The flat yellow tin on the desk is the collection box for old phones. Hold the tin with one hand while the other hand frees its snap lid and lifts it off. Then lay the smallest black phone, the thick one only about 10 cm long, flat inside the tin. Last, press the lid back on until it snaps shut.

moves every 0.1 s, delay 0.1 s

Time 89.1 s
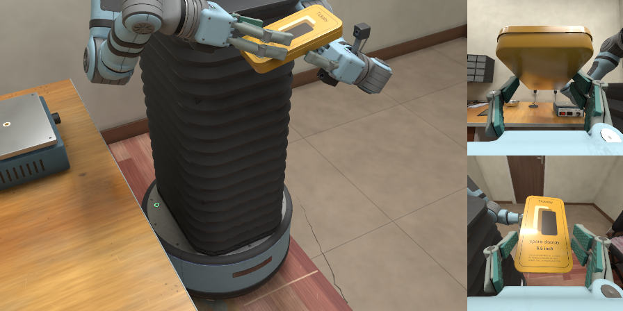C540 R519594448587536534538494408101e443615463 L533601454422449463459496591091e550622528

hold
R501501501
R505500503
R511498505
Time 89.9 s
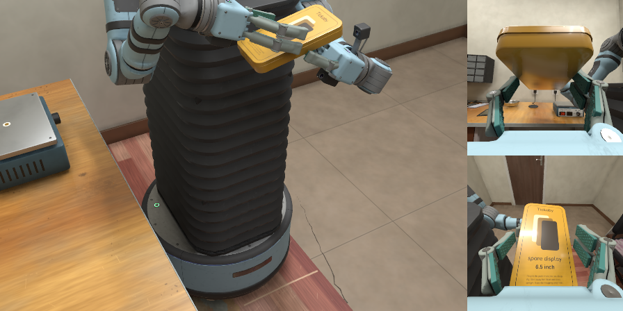C540 R526592451588535533538494408102e452616466 L533601454422449463459496591091e550622528

R505499503
R501500501
hold
R500501500501500500500
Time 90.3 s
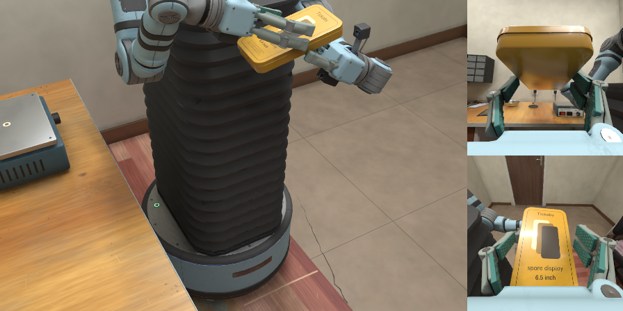C540 R529591452588535533538493408102e457617467 L533601454422449463459496591091e550622528

hold
R500501500500500500472
hold
hold
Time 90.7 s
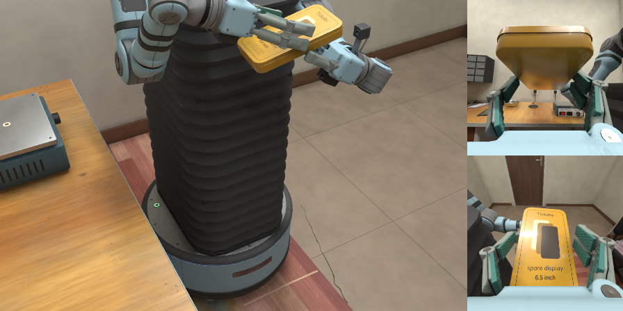C540 R529591452588535533538494408097e457617467 L533601454422449463459496591091e550622528

hold
hold
hold
R501502501500501500500
R502504501
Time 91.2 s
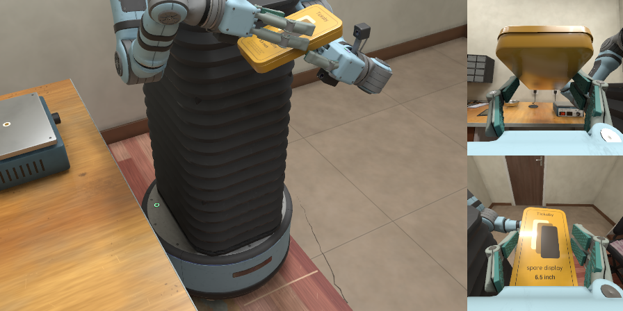C540 R529591452588535533537494407092e457617467 L533601454422449463459496591091e550622528

R502505501
R502507501
R502508501
R501509501
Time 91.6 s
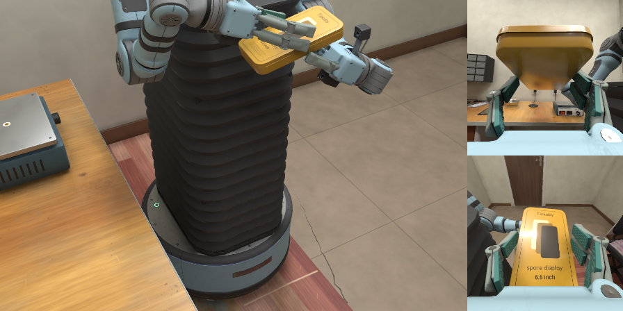C540 R529592452588534533537494407092e457617468 L533602454422449463459495591091e551622528

hold
R501506501
R501503501
R501501500
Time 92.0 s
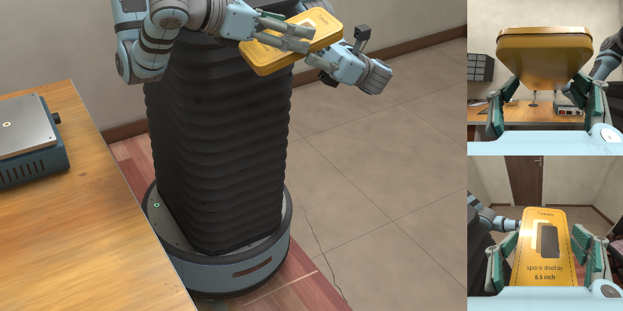C540 R529593452588534533537494407092e457618469 L533602454422450463460495591091e551622529

R500500500
R500500500500500501500
R500500501
hold
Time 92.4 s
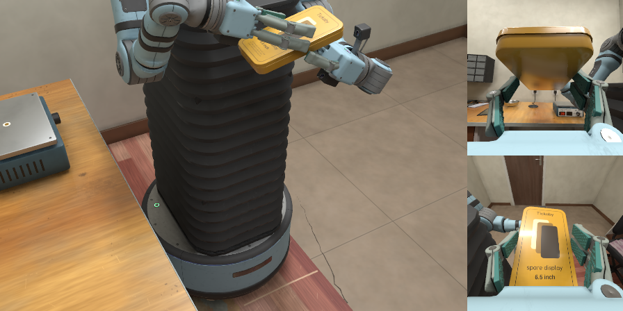C540 R529592452588535533537494407092e457617468 L533601454423449463460495591091e551622528

hold
R501501500500500500500
R501500500
hold
hold
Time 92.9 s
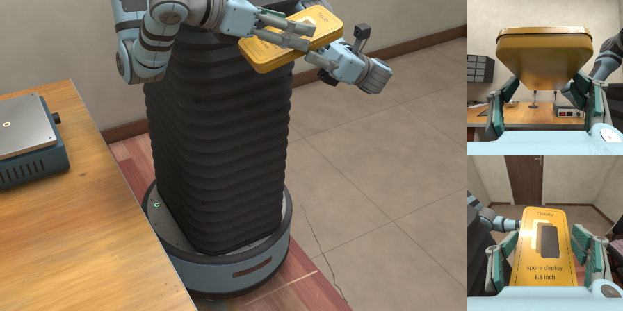C540 R529592452588535532537493407092e458617467 L533601454423449463459495591091e550622528

R501500500499501500500
R502499500
R502501500
R502503500
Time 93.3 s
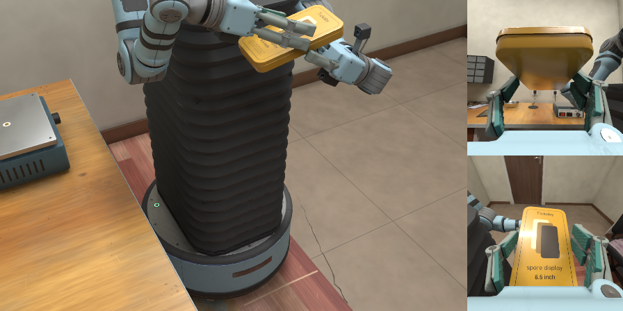C540 R529592452588536532537493407092e458617467 L533601454423448463460496591091e551622528

R502504500
R502506501
R503508501
R503510501
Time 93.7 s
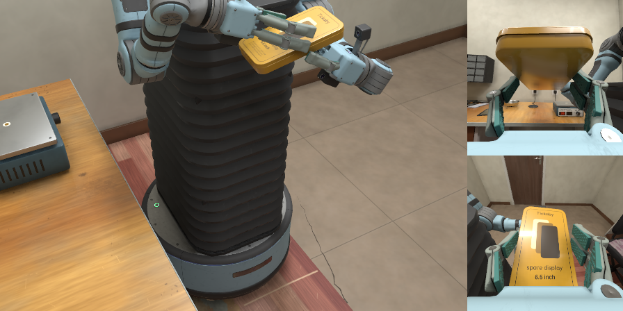C540 R530592452588536532537493407092e458617468 L533601454422449463460496591091e551622528

hold
hold
R501503500
R501500500 L497496500499500501500
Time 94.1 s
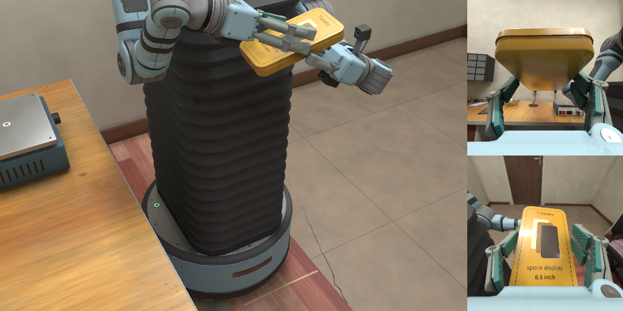C540 R530594453588535532536492407092e458618469 L533602454422449462459495591091e551622529

R501498500
R501498500
L498500500
hold
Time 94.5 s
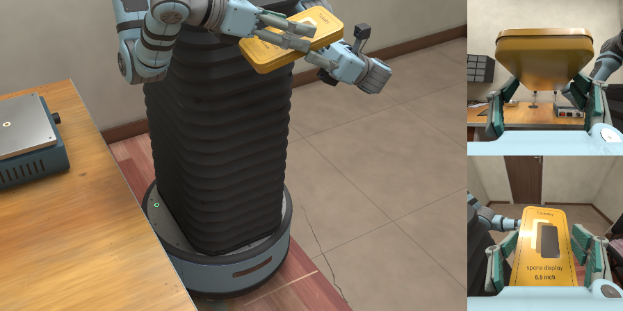C540 R530592452588536532536492407092e458617468 L533601454423448463459495591091e550622529

hold
R501500500
R501499500500501499500
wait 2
R502500500
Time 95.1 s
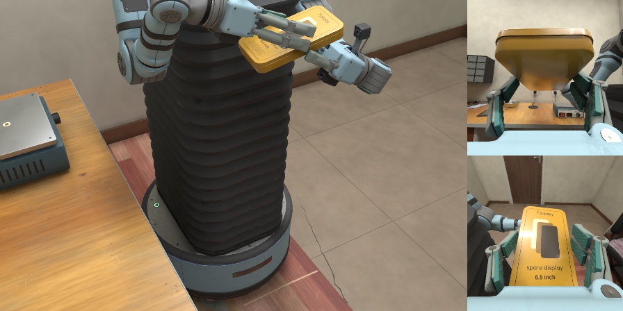C540 R530592452588536531536492407092e458617468 L533601454423448463460495591091e550622528

R502501500
R503503500
R503505500
R503508501
R504510501
R503509501
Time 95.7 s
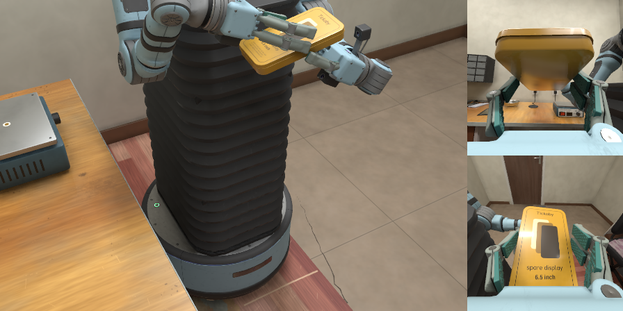C540 R530593453588535531536492407092e458618469 L533602454423449463459495591091e551622529

hold
R502503500
R501499499
R501498499
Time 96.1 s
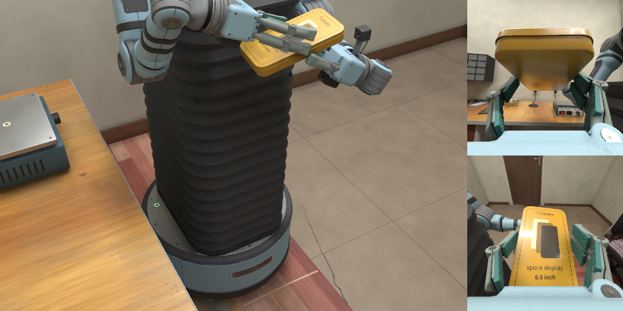C540 R530594453588535531536492407092e458618469 L533602454423449462459494591091e551622529

R501498500
hold
hold
hold
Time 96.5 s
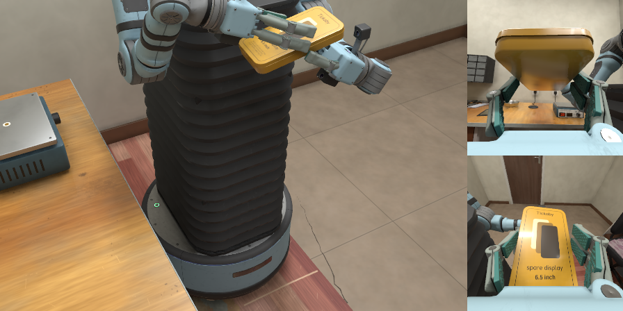C540 R530593452588536531536492407092e458617468 L533601454423448463459495591091e550622529

R501499500500501500500
R501498500
hold
R502499500500500499500
hold
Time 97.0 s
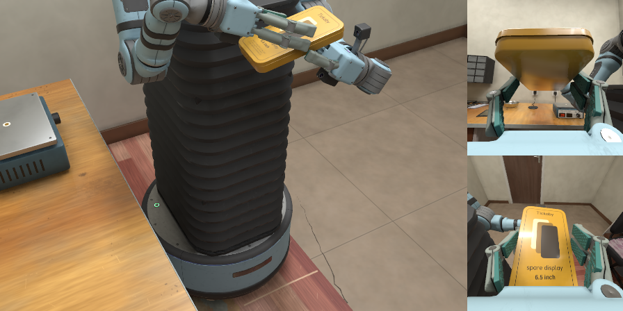C540 R530592452588537531536492407092e458617468 L533600454423448463460495591091e550622528

R501499500500501499500
hold
hold
L499502500500500499529
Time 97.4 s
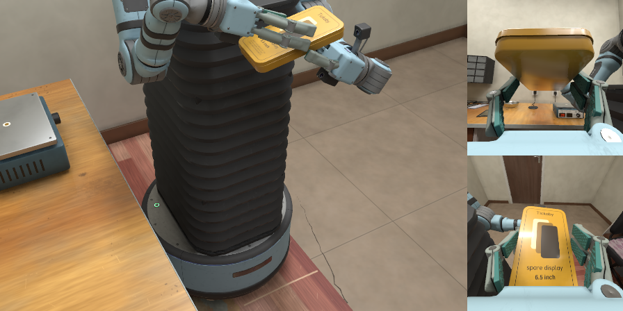C540 R530592452588536531536491407092e458617468 L533600454423448463460495591091e550622528

hold
hold
L499502501
hold
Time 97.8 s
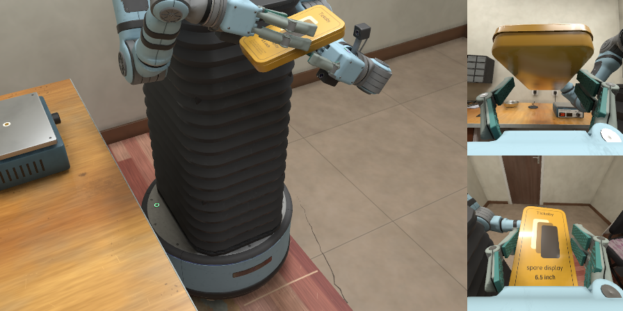C540 R530592452588536530535491407092e459617468 L533601454423448463460495591114e550622528

hold
R500501500 L501502501
L507505503
R500500500 L514509507
